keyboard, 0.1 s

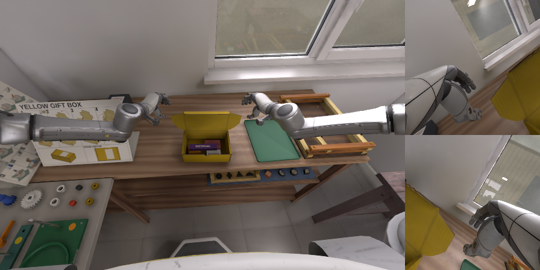R 208 513 564, -24 87 42, -18 -47 86, 49, tips 13 18 134, 25 83 136, 6 83 136, -11 84 131. L -173 513 565, 23 88 43, -18 47 -86, 49, tips 13 -18 134, 25 -84 135, 6 -83 135, -11 -84 132. Base. Camera 700, 0 78 63, 100 0 0

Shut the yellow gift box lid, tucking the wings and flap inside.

R> a4 w1 L> d4 w1
